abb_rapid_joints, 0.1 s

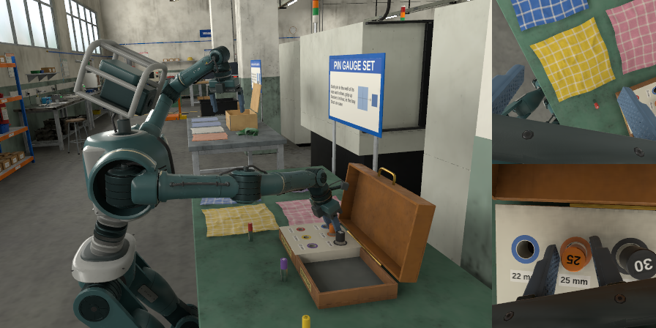R joints 85 1 -98 38 -96 60 -155, 683 -31 69, 37 11 -92, 27 -96 -1, 38. L joints 154 52 -115 94 -63 115 -88, 381 325 454, 12 17 -98, 82 -57 0, 110. Torso joints 367. Base. Camera 225 -1194 634, 14 96 -26, 99 -15 -5
T_ROB_R: MoveAbsJ [84.6,1.2,-98.2,38.1,-95.8,59.9,-155.2], vmax, fine, tool0;
T_ROB_R: g_MoveTo 38.4;
T_ROB_L: MoveAbsJ [153.7,51.8,-114.7,94.5,-63.2,115.2,-87.6], vmax, fine, tool0;
T_ROB_L: g_MoveTo 110.0;
Set_torso [366.5];
Set_base [0.0,0.0,0.0];

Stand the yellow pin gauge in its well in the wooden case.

T_ROB_R: MoveAbsJ [85.7,1.7,-98.0,39.2,-95.6,60.9,-154.7], vmax, fine, tool0;
T_ROB_L: MoveAbsJ [153.8,51.8,-114.7,94.6,-63.1,115.2,-87.6], vmax, fine, tool0;
Set_base [-0.2,0.0,0.0];
